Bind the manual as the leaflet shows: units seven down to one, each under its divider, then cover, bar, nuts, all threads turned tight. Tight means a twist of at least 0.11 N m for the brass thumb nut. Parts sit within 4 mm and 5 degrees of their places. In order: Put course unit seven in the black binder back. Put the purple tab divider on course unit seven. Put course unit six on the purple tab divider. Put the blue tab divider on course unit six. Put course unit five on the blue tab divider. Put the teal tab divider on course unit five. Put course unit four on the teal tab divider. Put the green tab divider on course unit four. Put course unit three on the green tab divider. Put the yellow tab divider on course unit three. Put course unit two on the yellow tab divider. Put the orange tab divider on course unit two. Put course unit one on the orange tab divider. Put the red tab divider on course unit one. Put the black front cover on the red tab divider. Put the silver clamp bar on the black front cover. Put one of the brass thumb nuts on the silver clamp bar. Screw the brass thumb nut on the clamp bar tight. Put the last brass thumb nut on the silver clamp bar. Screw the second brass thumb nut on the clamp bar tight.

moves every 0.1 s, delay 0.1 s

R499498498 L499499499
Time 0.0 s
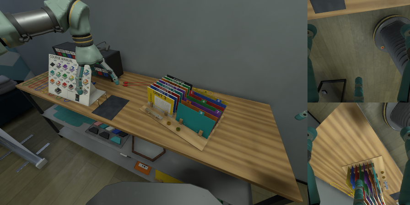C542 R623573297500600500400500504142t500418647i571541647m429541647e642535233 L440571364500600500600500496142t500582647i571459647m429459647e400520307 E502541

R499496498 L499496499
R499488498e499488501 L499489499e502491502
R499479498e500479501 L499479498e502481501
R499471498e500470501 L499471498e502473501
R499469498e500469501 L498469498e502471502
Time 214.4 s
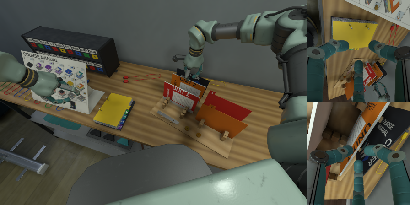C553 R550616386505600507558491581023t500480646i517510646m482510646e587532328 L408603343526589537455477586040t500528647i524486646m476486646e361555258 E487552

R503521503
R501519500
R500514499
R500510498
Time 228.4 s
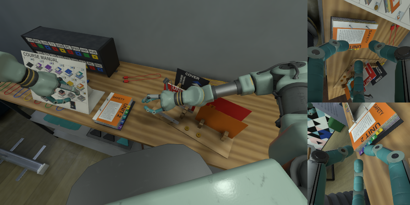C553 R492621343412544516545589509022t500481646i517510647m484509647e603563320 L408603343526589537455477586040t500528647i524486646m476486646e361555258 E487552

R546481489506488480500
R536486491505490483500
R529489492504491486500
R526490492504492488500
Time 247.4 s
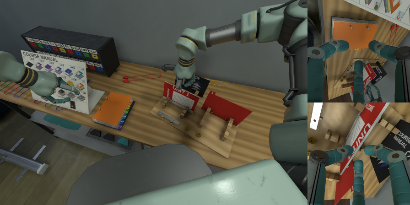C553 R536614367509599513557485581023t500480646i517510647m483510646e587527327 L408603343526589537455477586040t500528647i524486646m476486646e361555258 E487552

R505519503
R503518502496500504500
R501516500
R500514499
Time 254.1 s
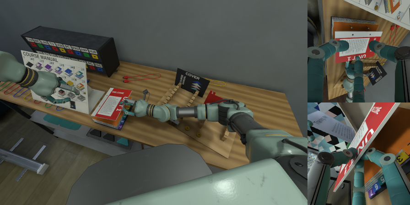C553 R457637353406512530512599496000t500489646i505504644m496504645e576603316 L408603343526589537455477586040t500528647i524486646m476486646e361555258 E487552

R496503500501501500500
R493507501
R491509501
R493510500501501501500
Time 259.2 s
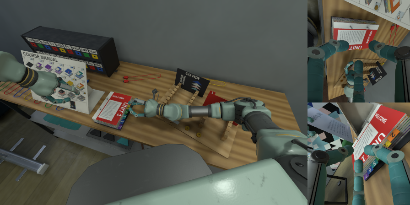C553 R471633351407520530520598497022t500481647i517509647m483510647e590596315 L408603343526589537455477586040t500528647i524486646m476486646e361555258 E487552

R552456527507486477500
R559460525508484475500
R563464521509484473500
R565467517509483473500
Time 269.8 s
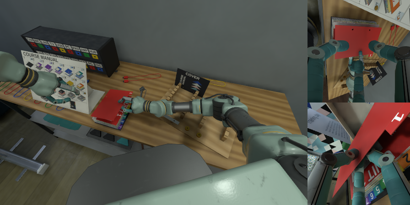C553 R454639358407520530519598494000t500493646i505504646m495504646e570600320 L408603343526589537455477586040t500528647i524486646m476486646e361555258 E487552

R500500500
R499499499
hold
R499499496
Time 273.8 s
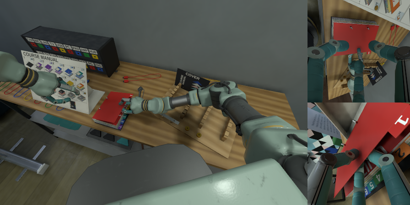C553 R454644358410534528532594489000t500493645i505504646m495504646e566589327 L408603343526589537455477586040t500528647i524486646m476486646e361555258 E487552

hold
Rt500526482i468481469m530482470
R502498498t500512492i484489486m515490486
R503498498t500494499i504501498m495501498
Rt500487501i512506501m488506501
R504497498t500487501
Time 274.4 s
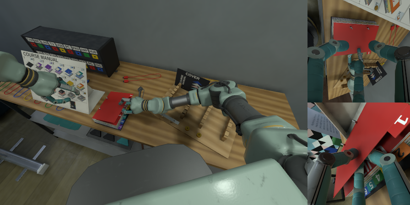C553 R454644358410534528533594490002t500489645i506504645m493504645e566589327 L408603343526589537455477586040t500528647i524486646m476486646e361555258 E487552

R505496497
R509496496t500497501
R513496495t500501500
R517495494i501500500
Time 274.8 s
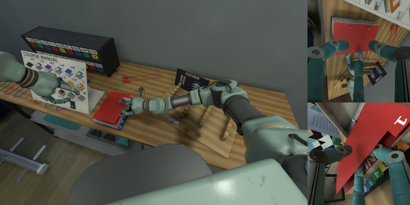C553 R455644357411534528533594490024t500479646i516510647m483510647e567588327 L408603343526589537455477586040t500528647i524486646m476486646e361555258 E487552

R519495493t500501500
R521494492
R522495492
R523494491
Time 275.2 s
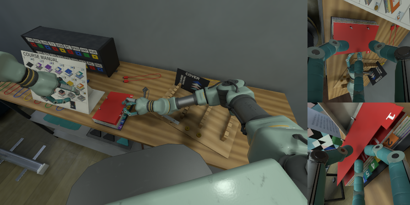C553 R461643355411534528533594490024t500480647i517510647m483510647e573587326 L408603343526589537455477586040t500528647i524486646m476486646e361555258 E487552

R524493491
R524488491
R524482492
R524475496501498498500
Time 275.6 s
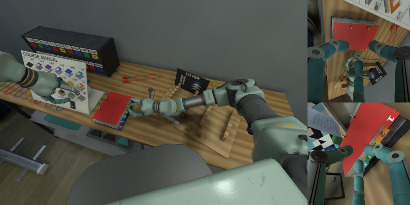C553 R468640353411534528533594490024t500480647i517510647m483510647e580585325 L408603343526589537455477586040t500528647i524486646m476486646e361555258 E487552

R526470502502496495500
R532470511504491489500
R540473518506487484500
R548477525507484479500
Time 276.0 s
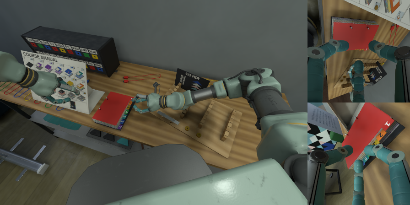C553 R477632354412540525539592494024t500480647i517510647m483510647e587574326 L408603343526589537455477586040t500528647i524486646m476486646e361555258 E487552

R554480529508482476500
R556482532509480474500
R557483532509480473500
R557483531509480473500
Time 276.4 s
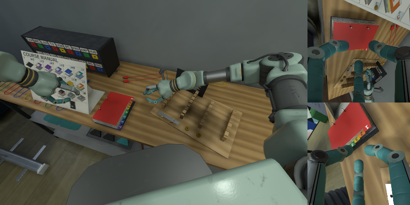C553 R494627363421560513561578512024t500480647i517510647m483510647e595560326 L408603343526589537455477586040t500528647i524486646m476486646e361555258 E487552

R557483531509480473500
R556483531509480472500
R556483531508480472500
R556484531508480472500
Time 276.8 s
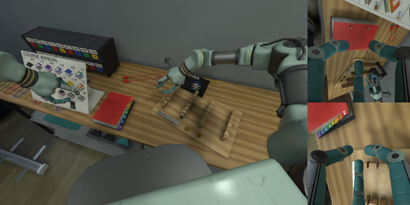C553 R512623373440580505576555534024t500480647i517510647m483510647e596549326 L408603343526589537455477586040t500528647i524486646m476486646e361555258 E487552

R556484530508480473500e478468508
R555484530509479473500e476471508
R556483530509479473500e477478508
R555484530509480472500e479486507
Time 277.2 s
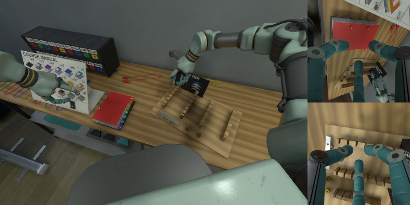C553 R531619383465594502578528556024t500480647i517510647m483510647e591539327 L408603343526589537455477586040t500528647i524486646m476486646e361555258 E487552

R555484530509480473500e482492506
R553485529509481474500e483494506
R550487527509482476500e486496505
R541489521507486480500e489499504
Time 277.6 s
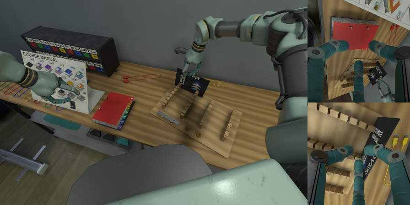C553 R549614393493599507568500573024t500480647i517510647m483510647e586534329 L408603343526589537455477586040t500528647i524486646m476486646e361555258 E487552

R530492515505489485500e492502503
R517494508503494491500
R508497503
R503498500501499498500
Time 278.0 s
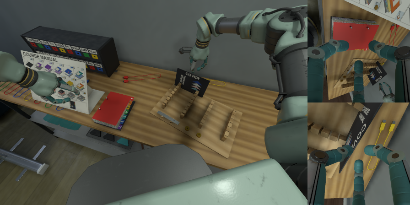C553 R559612398507599512558486580024t500480647i517510647m483510647e584534329 L408603343526589537455477586040t500528647i524486646m476486646e361555258 E487552

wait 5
R500499499
hold
hold
R500499498
hold
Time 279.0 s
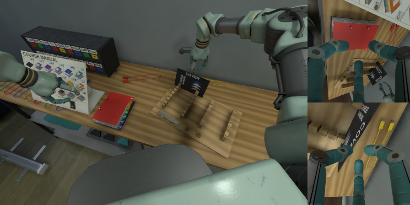C553 R559612399508599513557485581024t500480647i517510647m483510647e584534330 L408603343526589537455477586040t500528647i524486646m476486646e361555258 E487552

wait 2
R501503499
R501509499
R501516499
R500520499
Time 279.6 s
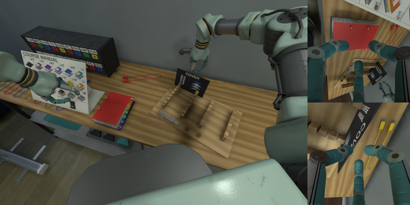C553 R559614399508599513557485581024t500480647i517510647m483510647e584534330 L408603343526589537455477586040t500528647i524486646m476486646e361555258 E487552

R500522499
R500522499
R501520498
R501517498
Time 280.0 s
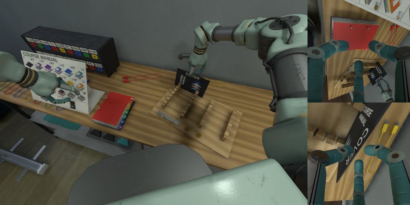C553 R559621399508599513557485581024t500480647i517510647m483510647e583539331 L408603343526589537455477586040t500528647i524486646m476486646e361555258 E487552

R501513498
R501508499
R500504498
hold
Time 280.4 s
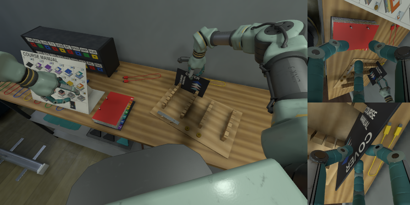C553 R559626399508599513557485581024t500480647i517510647m483510647e583542331 L408603343526589537455477586040t500528647i524486646m476486646e361555258 E487552

hold
hold
Rt500504500i496498500m504497500
Rt500505500i495497500m505497500
Rt500505500
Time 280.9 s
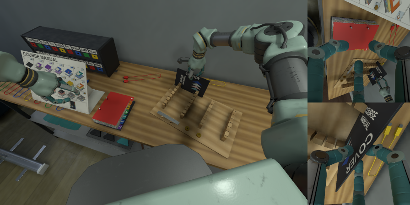C553 R559626399508599513557485581020t500482647i516509647m484509647e583542331 L408603343526589537455477586040t500528647i524486646m476486646e361555258 E487552

Rt500505500i495497500m505497500
Rt500505500i495497500m505497500
Rt500505500i495497500m505497500
Rt500505500i495497500m505497500
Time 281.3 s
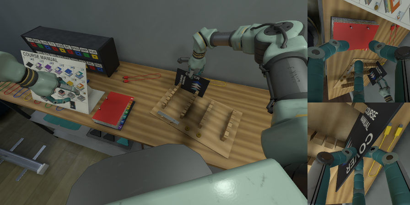C553 R559626399508599513557485581007t500488647i510506647m490506647e583542331 L408603343526589537455477586040t500528647i524486646m476486646e361555258 E487552

Rt500500499i494497499m506497499
Rt500507497i492495495m509495495
Rt500519489i478486482m522486482
Rt500529480i468481468m532481468
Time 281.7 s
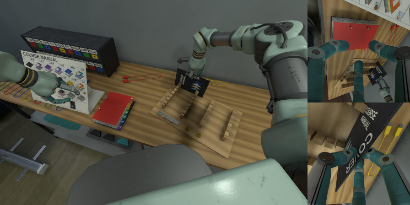C553 R559626399508599513557485581001t500489647i506504647m494504647e583542331 L408603343526589537455477586040t500528647i524486646m476486646e361555258 E487552

Rt500531477i466480464m534479464
Ri466480465
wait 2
R501495499500500501500t500529479
R501489499499500501500
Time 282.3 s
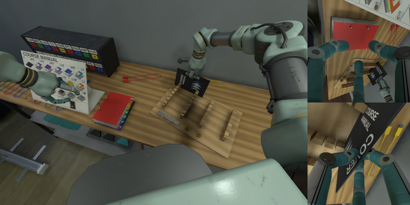C553 R559626399508599512557485581000t500492645i505504646m495504646e583542331 L408603343526589537455477586040t500528647i524486646m476486646e361555258 E487552

R501480500497500502500
R500471499496500503500
R498463498495501504500
R494456496495502506500
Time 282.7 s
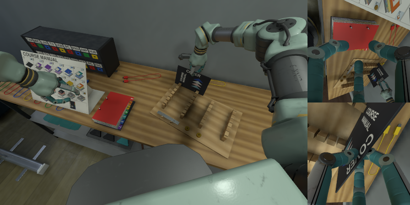C553 R559620399506599509558489581000t500492645i505504645m495504646e583540331 L408603343526589537455477586040t500528647i524486646m476486646e361555258 E487552

R484455491495505509500
R472458485495508513500
R459467478493512519500
R448476473492515523500
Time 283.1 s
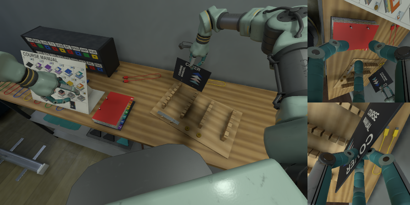C553 R553607396496600504563499578000t500491646i505504645m495504646e583534330 L408603343526589537455477586040t500528647i524486646m476486646e361555258 E487552

R442486470491518526500
R439493469490519527500
R439498469490519528500
R438502468490519528500
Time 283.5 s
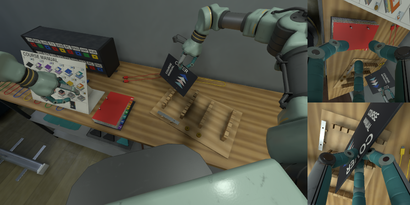C553 R534603388469595498573525564000t500491646i505504645m495504646e588535328 L408603343526589537455477586040t500528647i524486646m476486646e361555258 E487552

R438505468491519528500
R438508467491519528500e514534496
R438511467491519528500e511535497
R437513467490519529500
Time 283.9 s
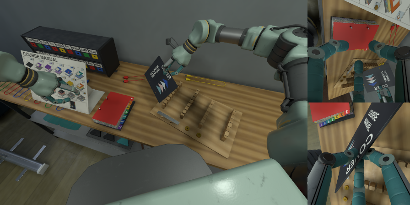C553 R513604378442581499572553545000t500491646i505504645m495504646e593543326 L408603343526589537455477586040t500528647i524486646m476486646e361555258 E487552

R437516468490519529500
R437519468491519529500
R436522467491519528500
R436525466491519528500
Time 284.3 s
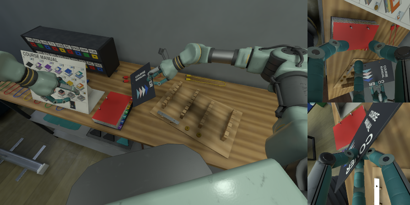C553 R493609369420560506560577524000t500491646i505504645m495504646e596555325 L408603343526589537455477586040t500528647i524486646m476486646e361555258 E487552

R435528466491519528500
R437532466491519528500
R440535467492518527500e459555502
R447538470493516524500e459567493
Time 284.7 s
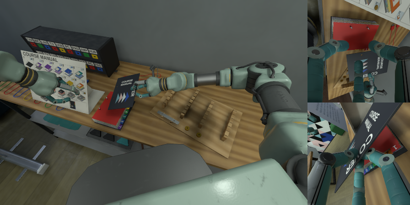C553 R472618360409536519537593505000t500491646i505504645m495504646e589568327 L408603343526589537455477586040t500528647i524486646m476486646e361555258 E487552

R459538476494513518500e466571485
R472534483496509513500e474562481
R485525490
R493517494
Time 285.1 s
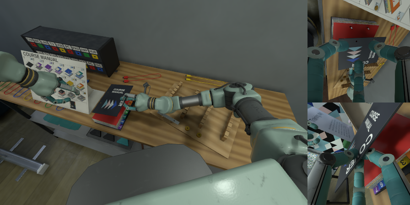C553 R459629353406519530518598495000t500491646i505504645m495504646e578588324 L408603343526589537455477586040t500528647i524486646m476486646e361555258 E487552

hold
R500503498
hold
hold
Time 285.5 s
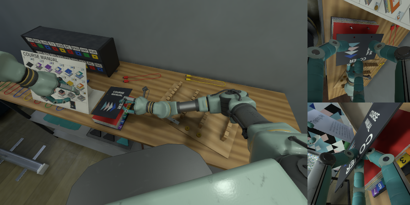C553 R457633353406517530516599495000t500491646i505504645m495504646e576595321 L408603343526589537455477586040t500528647i524486646m476486646e361555258 E487552

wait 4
R501497499500500501500
hold
hold
hold
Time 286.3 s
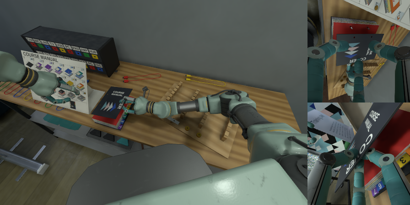C553 R458633353406517530516599495000t500491646i505504645m495504646e576595321 L408603343526589537455477586040t500528647i524486646m476486646e361555258 E487552

hold
R498501499500501499500
R495505499
R493509500500500498500
R492511500500500498500
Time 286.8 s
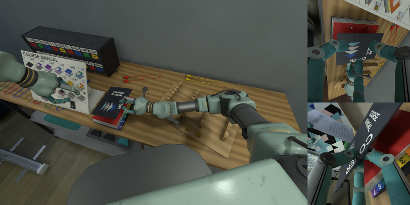C553 R457634353407517531516598494000t500491646i505504645m495504646e575595321 L408603343526589537455477586040t500528647i524486646m476486646e361555258 E487552

R492511500500500498500
R492511500
R495510500
R498508499
